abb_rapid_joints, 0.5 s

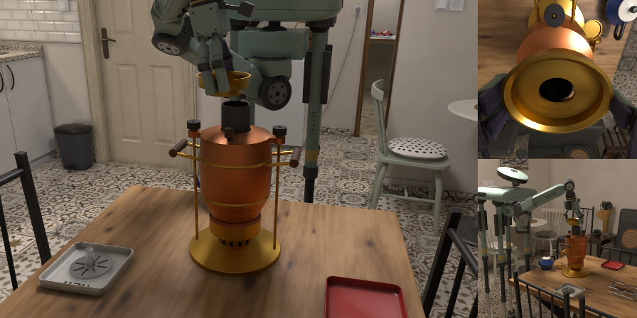R joints 50 118 -69 75 -54 108 -52, 728 -2 367, 0 23 -97, -100 -2 0, 103. Torso joints 599. Base. Camera 1523 215 522, -91 -22 -35, -23 97 1
MoveAbsJ [50.0,118.2,-69.0,74.7,-54.4,107.5,-51.7], vmax, fine, tool0;
g_MoveTo 103.0;
Set_torso [599.1];
Set_base [0.0,0.0,0.0];

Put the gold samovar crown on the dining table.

MoveAbsJ [61.0,115.7,-65.7,72.2,-56.7,113.8,-63.3], vmax, fine, tool0;
g_MoveTo 92.8;
Set_base [-0.2,-0.2,0.0];
